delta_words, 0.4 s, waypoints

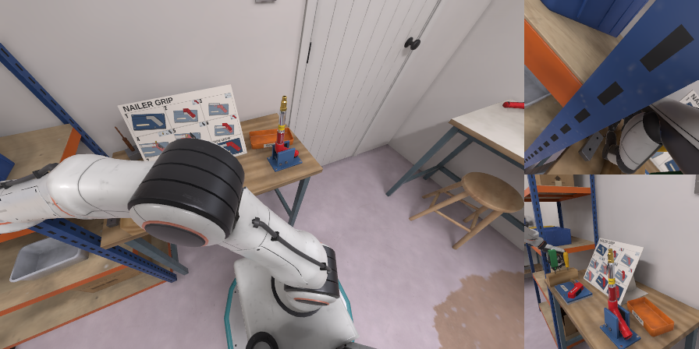R -538 548 299, 8 99 14, -56 -7 83, 0, tips 24 53 154, 27 76 157, 9 62 94, -14 59 84, -31 58 76. Base. Camera 615, 0 78 62, 100 0 0

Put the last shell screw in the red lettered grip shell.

R right 22 up 136 away 11 ccw 1 open 1t500503499i500497498m500500500r500500500l501500501 B500500500
